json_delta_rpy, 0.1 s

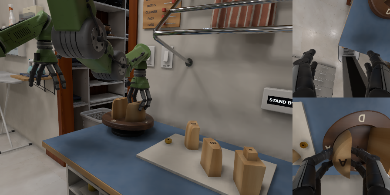R 593 -153 143, 0 0 -100, 30 95 0, 34, tips 19 -23 146, 18 26 146, -18 26 146, -18 -25 146. L 350 170 250, 0 0 -100, 0 -100 0, 126, tips 18 74 147, 18 -74 147, -18 -74 147, -18 74 147. Base. Camera -302 -556 403, 90 37 -21, 39 -92 4

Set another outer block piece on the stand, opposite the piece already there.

{"right": {"position": {"x": -0.2, "y": 0.1, "z": -1.2}, "grip": 0.15, "thumb": {"thumb_x": -0.6, "thumb_y": -6.6, "thumb_z": 4.2}, "index": {"index_x": 1.0, "index_y": 9.0, "index_z": 8.4}, "middle": {"middle_x": 1.0, "middle_y": 9.5, "middle_z": 7.5}, "ring": {"ring_x": 1.0, "ring_y": -8.8, "ring_z": 8.1}}}
